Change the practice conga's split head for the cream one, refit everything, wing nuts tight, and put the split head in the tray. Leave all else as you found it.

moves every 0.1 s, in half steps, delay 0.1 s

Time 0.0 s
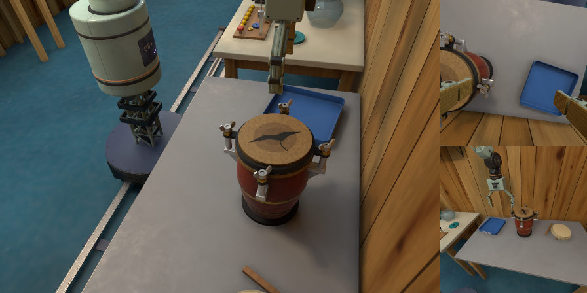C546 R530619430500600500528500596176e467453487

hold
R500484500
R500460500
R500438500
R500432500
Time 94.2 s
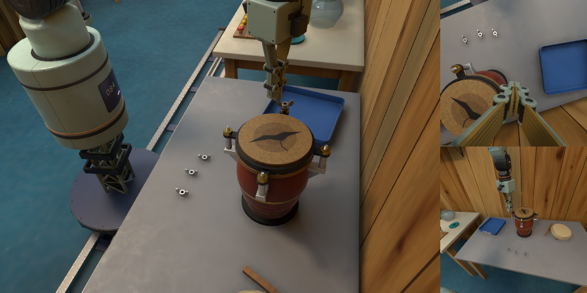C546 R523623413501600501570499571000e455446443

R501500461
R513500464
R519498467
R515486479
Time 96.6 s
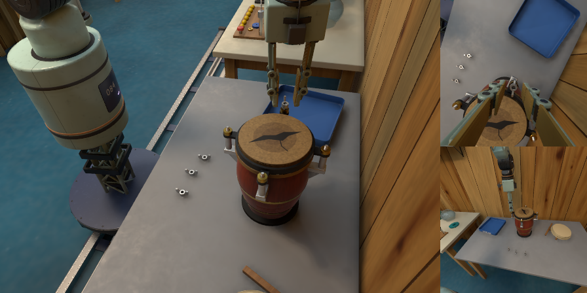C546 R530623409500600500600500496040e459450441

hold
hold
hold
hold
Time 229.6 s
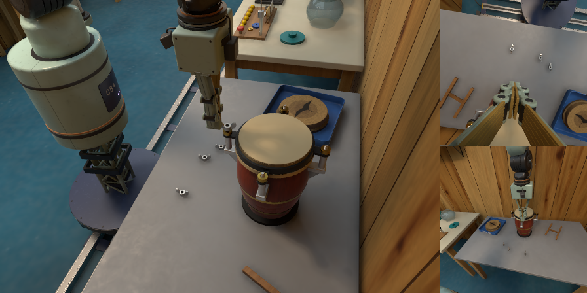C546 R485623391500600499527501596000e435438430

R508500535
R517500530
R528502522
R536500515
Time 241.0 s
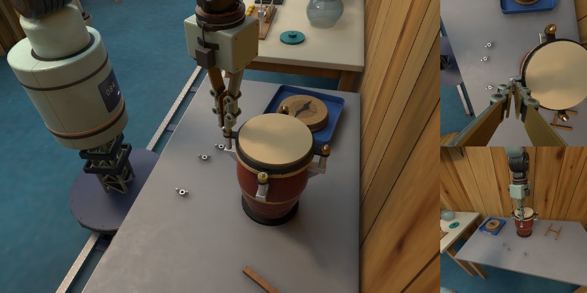C546 R493624392500600500577500437005e440441430

hold
hold
hold
hold
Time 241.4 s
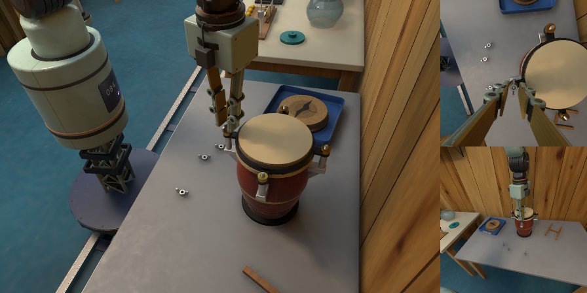C546 R493624391500600500576500435024e440441430

hold
R498468504500490500500
R493440511500476500512
R475440539500452500500
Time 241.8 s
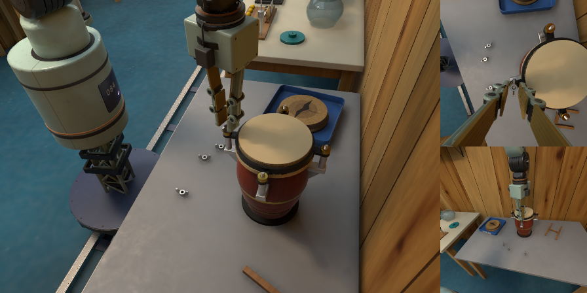C546 R493620392500600500579500438024e436438433

R459472566500432500500
R448496583500422500500
R445506585501418502500
R450530579502420503500
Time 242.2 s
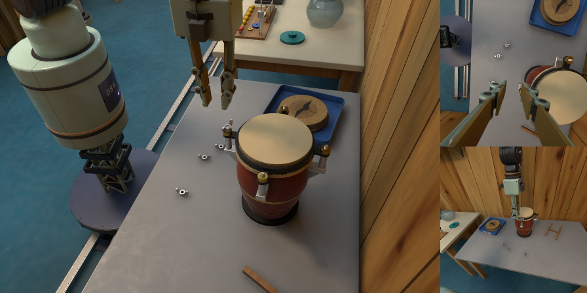C546 R483615408501600499599499489036e429431443

R457554570502420503500
R466576555504420502500
R475588539504420502500
R484596527504420502500
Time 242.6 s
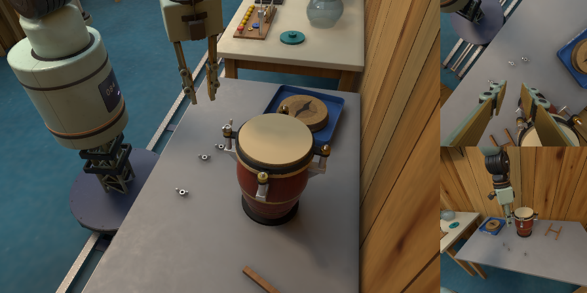C546 R476626419500600499592500539036e437435442

R487598520501420502500
R488598515500420500500
R491598515502426499500
R492594514502448499500
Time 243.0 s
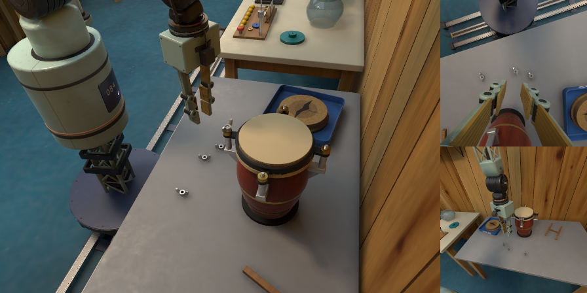C546 R474647423499600500555501583036e455449434

R494592513500472500500
R493586511499472498500
R494586509499454498500
R496576505499450498500
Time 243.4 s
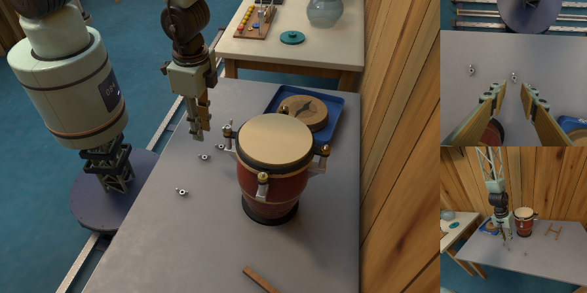C546 R472666425500600500531500595036e471466426

R497564502500462500500
R498540501500478500500
R500518500
hold
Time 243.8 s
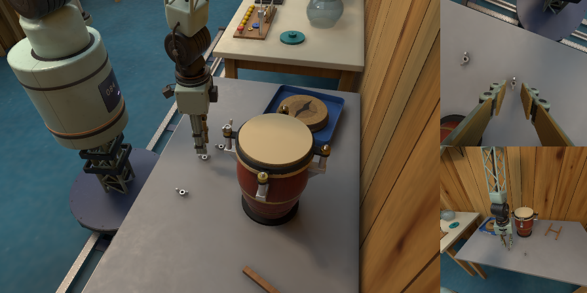C546 R472678426499600500506500600036e478475422

hold
hold
R500526500500498500500
R502550499500496500500
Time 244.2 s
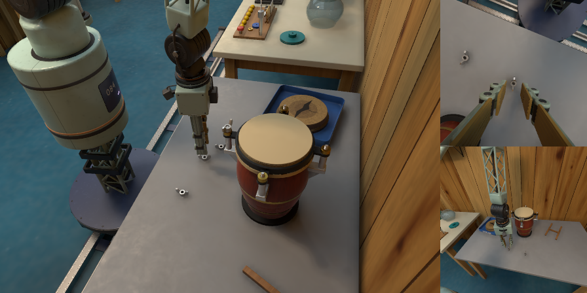C546 R472679426500600500506500600036e479477422

R502556499
R500536500
R498516501499500498500
hold
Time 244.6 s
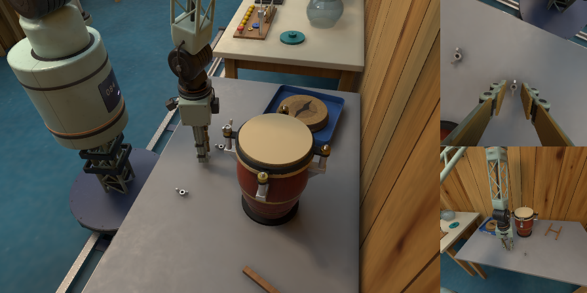C546 R472688425500600500505500600036e484486419

R498500501
R500500500500500500464
hold
hold
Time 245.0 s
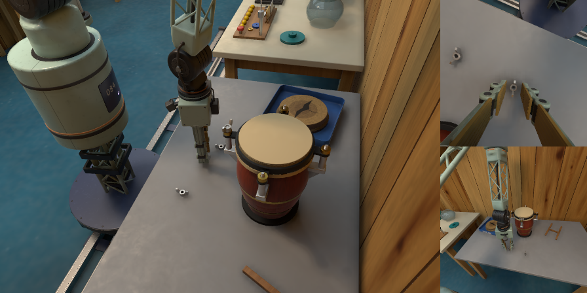C546 R472688426500600500505500600027e484486419

hold
hold
hold
hold
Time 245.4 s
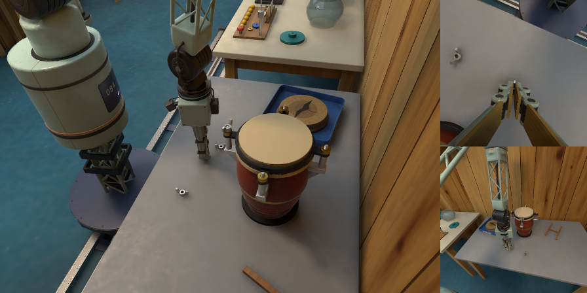C546 R472688426500600500505500600003e484486419

hold
R502466499500490500500
R502428499500480500500
R503396498500464500500
R508390495500450500500
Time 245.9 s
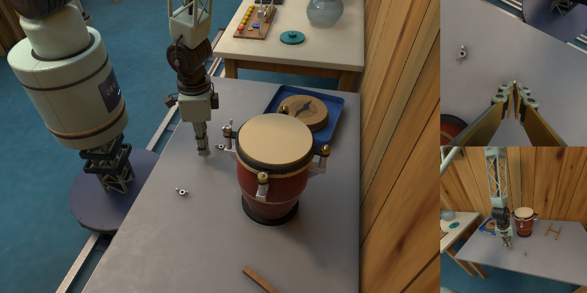C546 R472678425500600499495501600003e476473423

R510384494501452502500
R512382493501466502500
R514384491501470502500
R514380491501456502500
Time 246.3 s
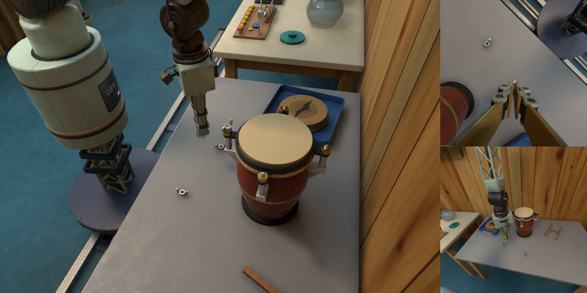C546 R474654424501600500466500594003e457450434

R516376488500442500500
R519372485500434500500
R529376479501430502500
R550388466499428503500
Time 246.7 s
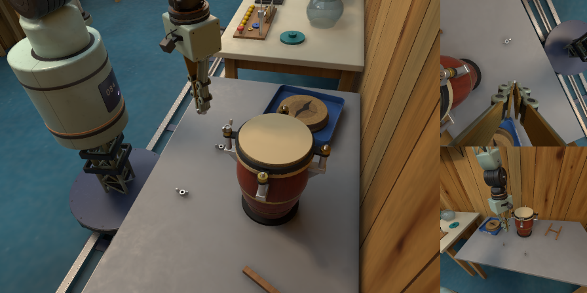C546 R477628422501600500430501572003e435433445

R575408450499430503500
R594438436501430502500
R609466426500428500500
R615490420499428498500
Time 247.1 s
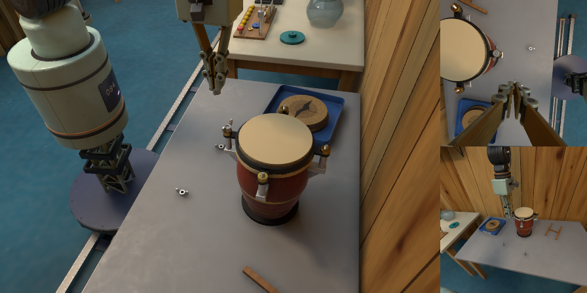C546 R493611411499600501404499528003e434433444

R615498420498430497500
R615502420498430494500
R613502421498430494500
R612504422497430495500
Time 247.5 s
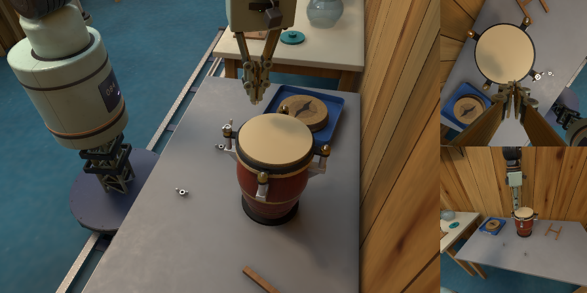C546 R516610395498600502403498478003e448443435

R609504426497434495500
R598506433497442495500
R579510445498450494500
R553524464498460494500
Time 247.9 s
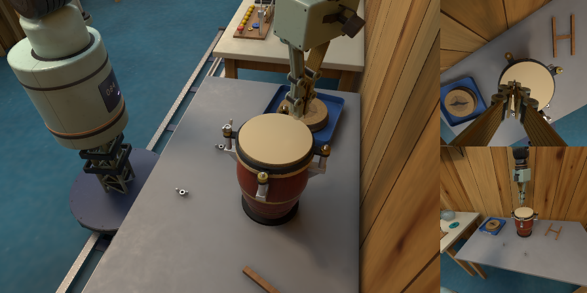C546 R539611380498600502425499434003e459455427

R529534482497472495500
R512526493497484495500
hold
hold
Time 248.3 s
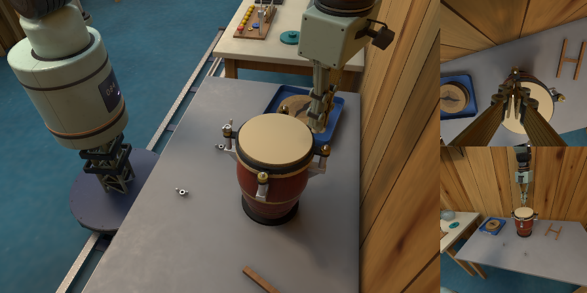C546 R542615378500600500434500425003e462458425

hold
R513508487
R527514476
R531516474
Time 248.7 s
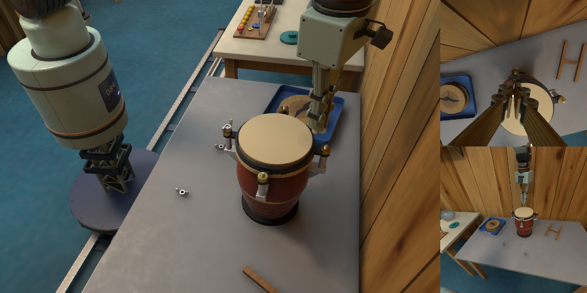C546 R545616375500600501434501425003e464461424

R524514478
R513516487
R506522494
R500524500
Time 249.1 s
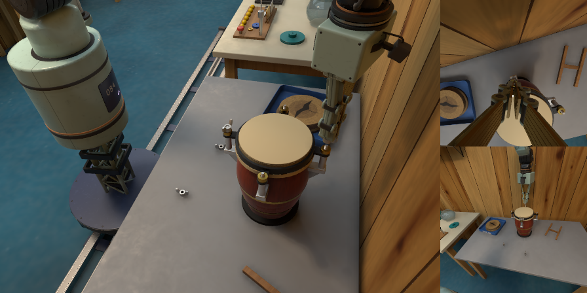C546 R548620372500600501434501425003e467465421

R498522501
R498516501
hold
hold
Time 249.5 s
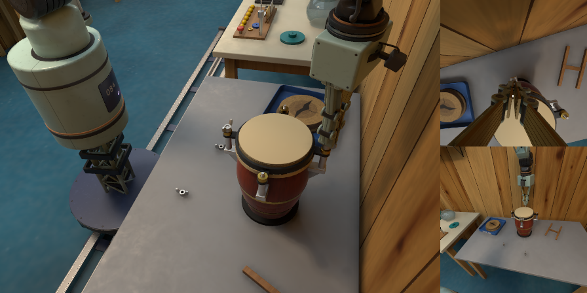C546 R548623372501600500434501425003e468466421

R500506500500536500500
R500506500500570500500
R500506500501586502500
R500506500500586500500
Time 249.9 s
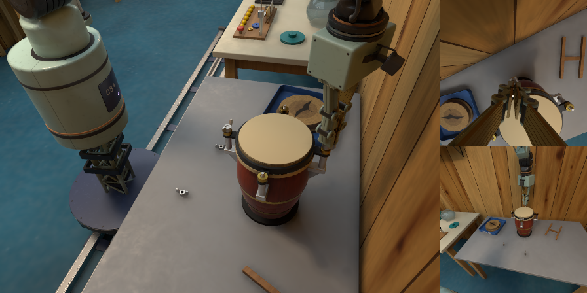C546 R548623372500600500411500455003e468466421

R500504500500588500500
R500504500500588500500
R500504500501588502500
R500504500500586500500
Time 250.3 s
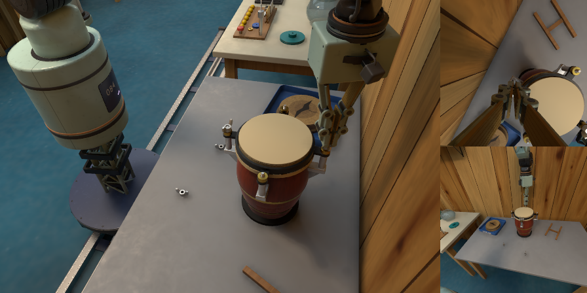C546 R548623372500600500400500509003e468466421

R500504500500586500500
R500504500500588500500
R500504500501588502500
R500504500500588500500
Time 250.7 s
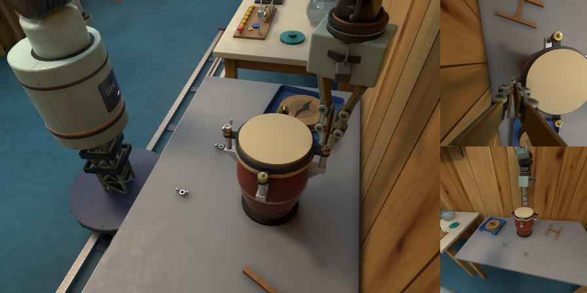C546 R548623372500600500424500565003e468466421

R500504500500588500500
R500504500500586500500
R500504500500586500500
R500504500500588500500
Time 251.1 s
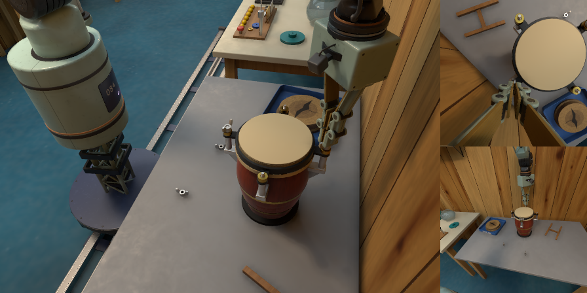C546 R548623372500600500484500599003e468466421

R500504500500576500510
R500504500500546500505
hold
hold
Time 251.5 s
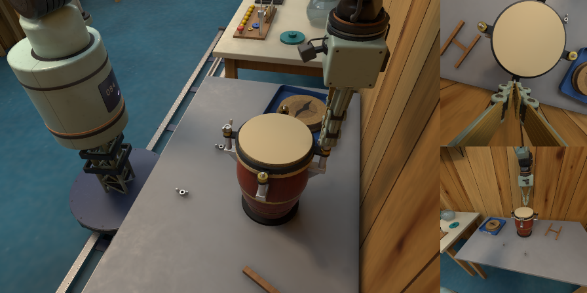C546 R548623372500600500520500598011e468467421

R506498498
R526498496
R545498493
R555498489
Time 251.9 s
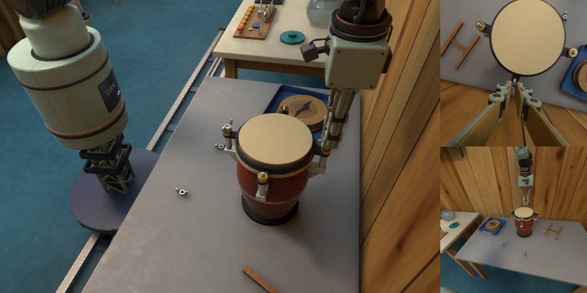C546 R551623372500600500520500598011e471469421

R546500483
R516500466
R479500459
R439500475
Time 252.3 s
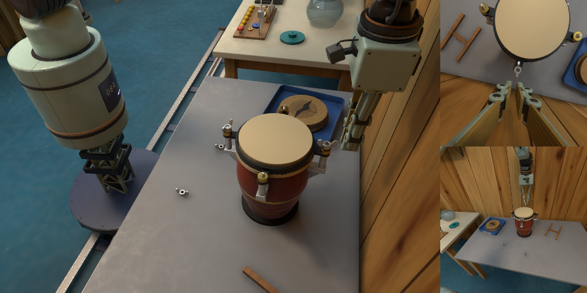C546 R558623367498600500520501598011e473474418

R422500500501500497489
R431498515
R452498518
R468500525
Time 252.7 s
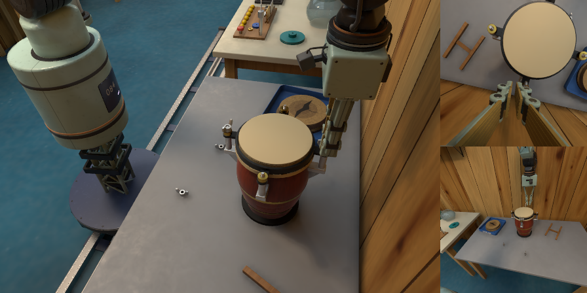C546 R544623366501600500519500598000e465465418

R476498529
R486500535
R496500535
R508500535
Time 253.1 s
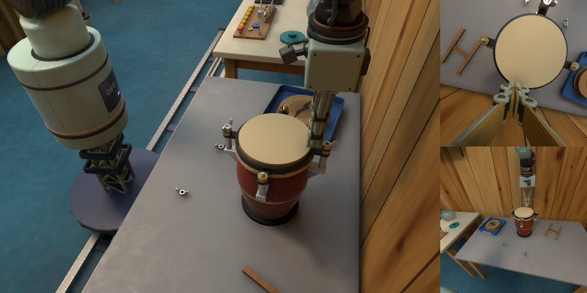C546 R540623372501600500520500598000e463462422

R518500531
R526502526
R533502519
R540502510
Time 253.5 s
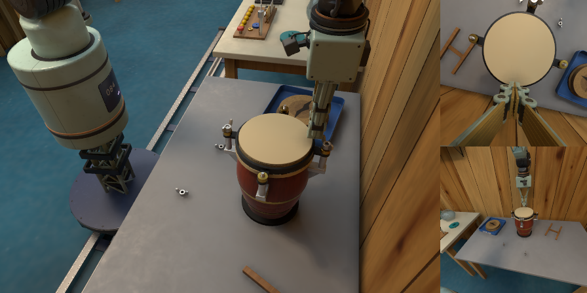C546 R544623379500600500520500598000e467463425

R540500500
R540500491
R537500484
R532502475
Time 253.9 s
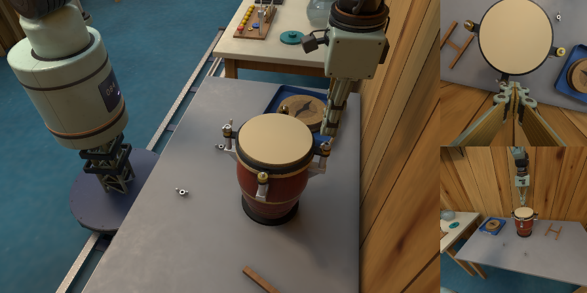C546 R552623378499600500520500598000e471467424

R524500471
R514500465
R504500465
R494500464
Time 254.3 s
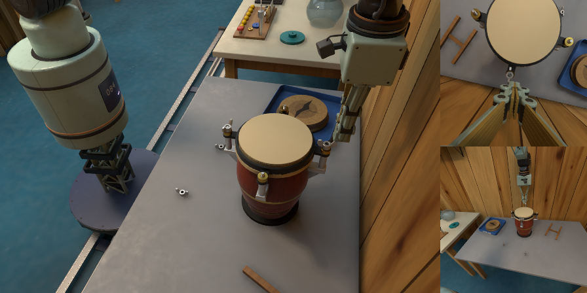C546 R556623373499600500520500598000e473471420

R482500469
R475500476
R468500483
R461500491
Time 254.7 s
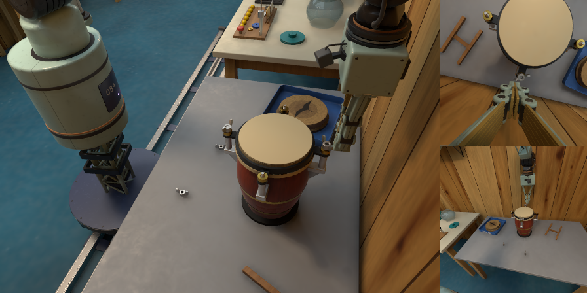C546 R552623366500600501520500598000e470470417

R463500497
R475500502
hold
hold
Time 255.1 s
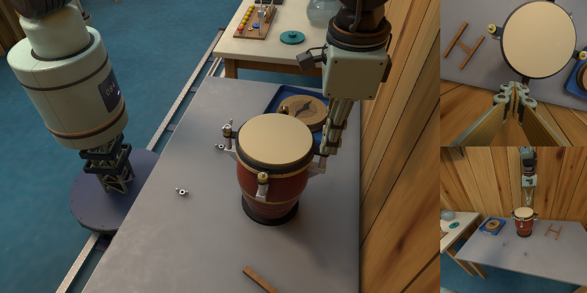C546 R546623366501600500520500598000e467467417

hold
R486500504
R473500513
R466500521
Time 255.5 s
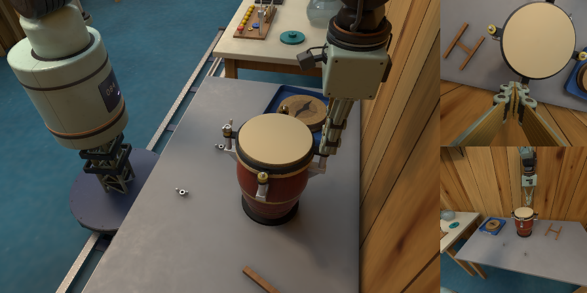C546 R545623366500600500520500598000e466466418

R473500529
R484502534
R492498536
R504500536
